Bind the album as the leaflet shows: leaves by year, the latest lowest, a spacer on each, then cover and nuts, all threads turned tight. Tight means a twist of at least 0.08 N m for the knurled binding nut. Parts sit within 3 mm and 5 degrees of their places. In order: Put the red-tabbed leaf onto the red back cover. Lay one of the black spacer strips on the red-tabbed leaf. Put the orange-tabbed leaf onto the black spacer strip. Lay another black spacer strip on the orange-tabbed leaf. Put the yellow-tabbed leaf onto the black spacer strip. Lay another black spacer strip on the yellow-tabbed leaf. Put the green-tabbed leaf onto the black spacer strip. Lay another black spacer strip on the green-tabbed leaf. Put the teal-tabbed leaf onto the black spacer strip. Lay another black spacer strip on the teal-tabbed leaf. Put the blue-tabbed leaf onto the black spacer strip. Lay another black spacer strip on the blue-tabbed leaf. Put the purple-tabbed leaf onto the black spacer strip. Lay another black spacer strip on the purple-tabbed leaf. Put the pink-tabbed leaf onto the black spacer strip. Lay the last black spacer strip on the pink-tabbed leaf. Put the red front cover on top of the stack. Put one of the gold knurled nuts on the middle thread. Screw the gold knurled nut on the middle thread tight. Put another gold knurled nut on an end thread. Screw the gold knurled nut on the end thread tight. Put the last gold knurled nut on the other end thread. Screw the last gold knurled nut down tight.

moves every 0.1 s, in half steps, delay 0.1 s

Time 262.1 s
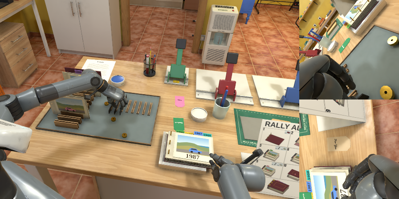C541 R568682378452528583541591493012t517533623i525562625m506561624r487540566e556632253 L464700467512597519401509513013t516468624i525439625m506439625r487460567e373649403

R503504513511468483500
R503502511513468484500
R502500510513468484500
R500500509512470481500
R500500509512470481500e503516515
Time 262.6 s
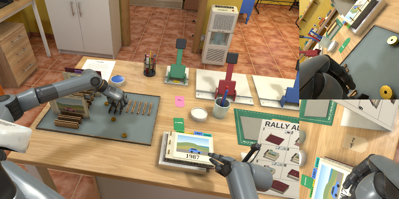C541 R568683381433529568554583517012t517533623i525562625m506561624r487540566e558641257 L464700467512597519401509513013t516468624i525439625m506439625r487460567e373649403

R501500507513470480500
R501498507513470480500
R500496504512470481500
R498496504514470482500
R498496504515472480500
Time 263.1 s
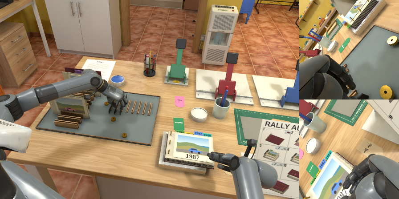C541 R568683382422536551559569542012t517533623i525562625m506561624r487540566e559646261 L464700467512597519401509513013t516468624i525439625m506439625r487460567e373649403

R498496504514472478500
R497494505514472478500
R495494506515472480500
R492496507515472480500
R491496509514472478500
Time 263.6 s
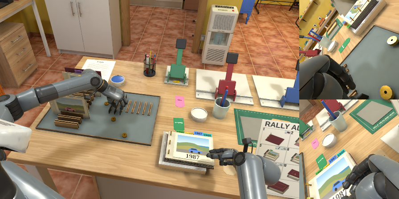C541 R567682383418546535556550566012t517533623i525562625m506561624r487540566e559651265 L464700467512597519401509513013t516468624i525439625m506439625r487460567e373649403

R487496511514472478500
R486498513514474478500
R483498516514474478500
R480498517512474477500
R479498519513474475500
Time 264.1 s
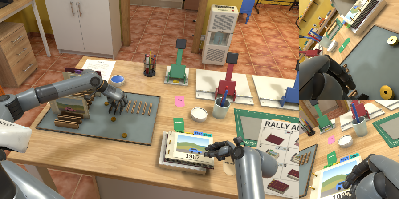C541 R564682386422560520545530584012t517533623i525562625m506561624r487540566e559654270 L464700467512597519401509513013t516468624i525439625m506439625r487460567e373649403

R477500519515474476500
R475500523515474476500
R474500525515476476500
R471500526514476478500
R472502524511478479500
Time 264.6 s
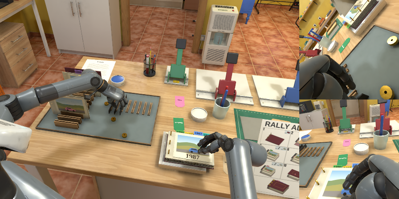C541 R558683391434575511528510596012t517533623i525562625m506561624r487540566e559657276 L464700467511597519401509513013t516468624i525439625m506439625r487460567e373649403

R479502519509484482500
R487500511505490489500
R493500505503496495500
hold
hold
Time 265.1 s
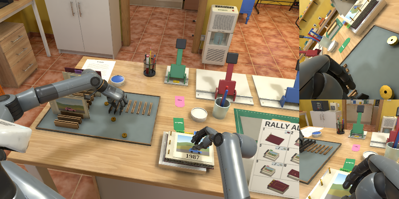C541 R553683396444582508515500599012t517533623i525562625m506561624r487540566e558658281 L464700467512597519401509513013t516468624i525439625m506439625r487460567e373649403

hold
L502508501
L503520504498500499500
L505532507
L507538508
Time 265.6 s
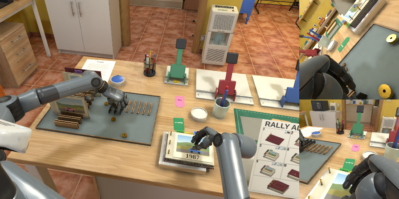C541 R553683396444582509516500599012t517533623i525562625m506561624r487540566e558658280 L464702468512598519401510513013t516468624i525439625m506439625r487460567e374650403

L505532507
L503524504
L502512501
hold
hold
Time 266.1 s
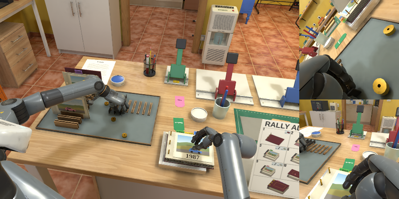C541 R553683396444582509516500599012t517533623i525562625m506561624r487540566e558658280 L465709469512598519401510513013t516468624i525439625m506439625r487460567e377653403

Lt500496500i500504500m500503500
Lt500493500i499507500m500505500
Lm500505500
Lt500493499i499507499m500505499
Lm500505499
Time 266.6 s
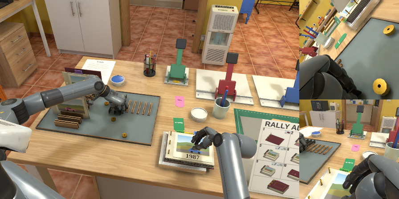C541 R553683396444582509516500599012t517533623i525562625m506561624r487540566e558658280 L465709469512598519401510513002t516462624i524445625m506444625r487460567e377653403

Lt501493497i500505498m500503498
R500498500502498501500t500497500i500503500m500503500 L500498500t503480492i499510496m500507496r500500498
R496496503504496500500t500491500i501508500m500509500 L500494500t505469485i499516493m500512493r500500497
R491492509507492499500t500489500i501511500m500511500 L500486500t505467484i499517492m500514493r500500497
R483484516515486497500t500491500 L500470500t505469484i499518491r500500497
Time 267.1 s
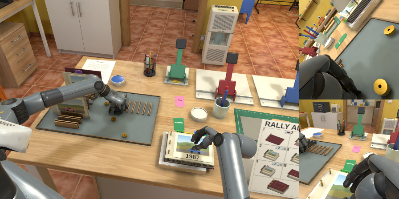C541 R553683396444582509514498599023t517527624i525567625m506567624r487540566e558659281 L465708469512598519401510512000t516460623i524446625m506446624r487460564e377653403

R476476521522480496500 L501452498m500514492r500500497
R470474523526476498500e495512522 L509438487498500495500r500500497
R471474526527476496500e493512526 L522434471496502487500r500500497e484478501
R474476525527476496500e491516527 L542450449493506478500
R473478522529474497500e490518529 L558468431492510471500r500499497
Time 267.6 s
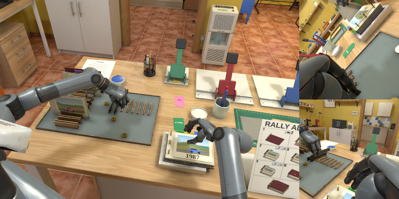C541 R546677403444582516493477597036t516521623i526573625m506573624r487540566e557662286 L469694465519597517402516514000t516459623i524446625m506446624r487460560e374649403

R476480521529474497500 L563478420490510468500
R477480519527476496500 L564476418490512468500
R477480518527476496500 L562476419490514468500r500499499
R480482517527476496500 L562472419491516466500e505534491
R480482517527476496500 L562468419492516467500e509534491
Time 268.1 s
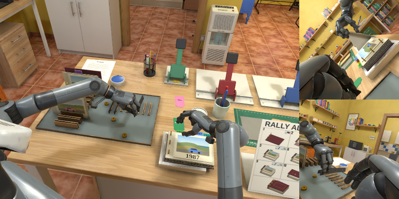C541 R539671408443579523470454584036t516520623i526573625m506573624r487540566e554666294 L487687443547588505413545521000t516459623i524446625m506446624r487458557e371655401

R477482518528476494500 L560466418492516467500e515538492
R477482519528476494500 L557464419493516470500
R478480520528476494500 L553462419493518470500
R477478519527476496500 L551460418493518470500
R476478521527478496500 L545466426496516473500
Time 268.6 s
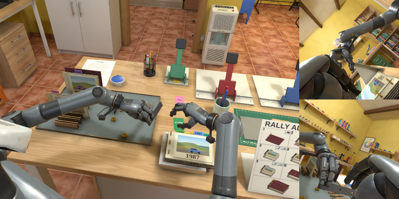C541 R533666414441575530450437560036t516520623i526573625m506573624r487540566e550668305 L503676421571570492434569530000t516459623i524446625m506446624r487458557e376665398

R475478523527478496500 L536482447498512481500
R474484520523478494500 L529498470498508490500
R477492518518484496500 L515504488
R482500513511492497500
R490500506505496498500 L500500500
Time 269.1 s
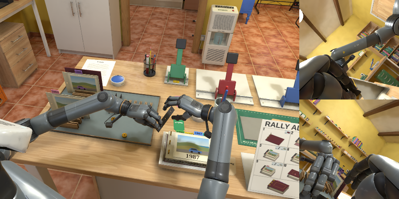C541 R527662419438571534439430536036t516520623i526573625m506573624r487540566e545666316 L511673411577562485445577533000t516459623i524446625m506446624r487458557e383673396

hold
R500500500
Lt507470485r500499500
R500502500
R505508496502502501500
R508518493505502503500
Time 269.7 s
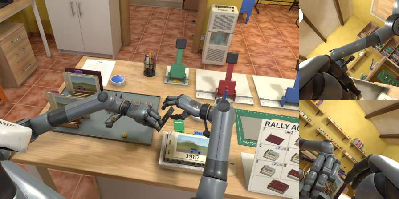C541 R526662420438571535438429534036t516520623i526573625m506573624r487540566e544665317 L511673411577562485445577533000t517459623i524446625m506446624r486457557e383673396

R509528491508502506500
R506536492508502506500
R495538502505502503500
R481530511
R477522513
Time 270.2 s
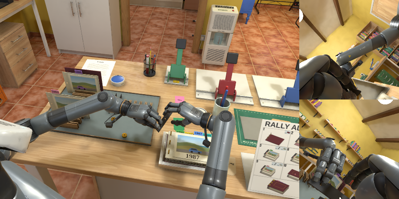C541 R527670419437566540441425531036t516520623i526573625m506573624r487540566e542671315 L512673411577562485445577533000t517459623i524446625m506446624r486457557e383673396

R481516511
hold
R497504501
hold
Rt500505500i500495500m500495500
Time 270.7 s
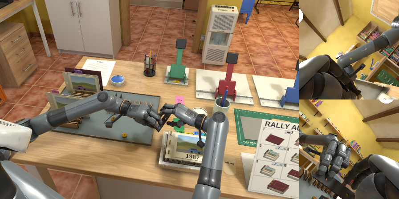C541 R524674421437566540441425531036t516520623i526573625m506573624r487540566e541673316 L511673411577562485445577533000t517459623i524446625m506446624r486457557e383673396

hold
Rt500505500i500495500m500495500
Rt500504500i500495500m500495500
Rt500504500i500495500m500495500
Rt500504500i500495500m500495500
